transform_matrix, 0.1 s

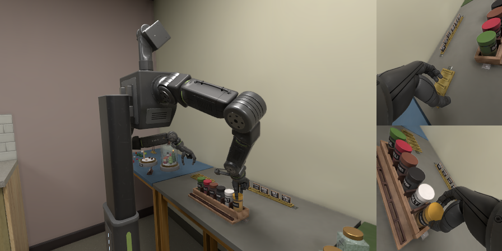R 338 -285 921, 1 -1 -100, 87 49 0, 38, tips 12 13 104, 20 65 105, 5 63 105, -8 36 47, -18 35 43. L 373 167 957, 0 0 -100, -87 50 0, 45, tips 13 -10 105, 20 -68 105, 6 -68 106, -9 -34 55, -18 -33 50. Base. Camera -328 -899 1341, 55 83 -11, 83 -56 -3
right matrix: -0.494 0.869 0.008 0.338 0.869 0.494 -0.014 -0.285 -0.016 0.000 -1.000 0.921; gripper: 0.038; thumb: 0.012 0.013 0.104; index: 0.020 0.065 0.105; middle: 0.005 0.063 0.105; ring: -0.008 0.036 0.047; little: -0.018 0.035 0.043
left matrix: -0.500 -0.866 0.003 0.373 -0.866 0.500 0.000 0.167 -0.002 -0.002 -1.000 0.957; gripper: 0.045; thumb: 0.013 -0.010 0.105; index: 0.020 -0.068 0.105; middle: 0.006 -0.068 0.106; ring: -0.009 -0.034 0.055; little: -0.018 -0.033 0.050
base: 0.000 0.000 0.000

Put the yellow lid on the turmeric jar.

right matrix: -0.494 0.869 0.008 0.338 0.869 0.494 -0.014 -0.285 -0.016 -0.001 -1.000 0.921; gripper: 0.023; thumb: 0.013 0.026 0.102; index: 0.019 0.058 0.104; middle: 0.005 0.057 0.103; ring: -0.009 0.036 0.047; little: -0.018 0.035 0.042
left matrix: -0.500 -0.866 0.003 0.373 -0.866 0.500 -0.001 0.167 -0.001 -0.003 -1.000 0.957; index: 0.020 -0.067 0.105; ring: -0.009 -0.034 0.056; little: -0.018 -0.032 0.050
